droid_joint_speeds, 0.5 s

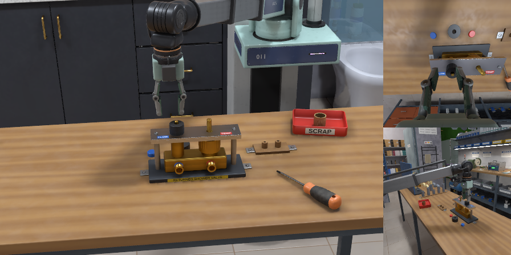R joints 29 102 215 215 0 -102 -29, 812 -420 170, 0 0 -100, 0 100 0, 40. Torso joints 503. Base. Camera 2130 -461 798, -89 6 -46, 8 100 -2

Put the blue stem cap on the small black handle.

[0.14, -0.11, -0.033, -0.033, 0.00, 0.11, -0.14, 0.58, 0.000, 0.000, 0.000, 0.000]
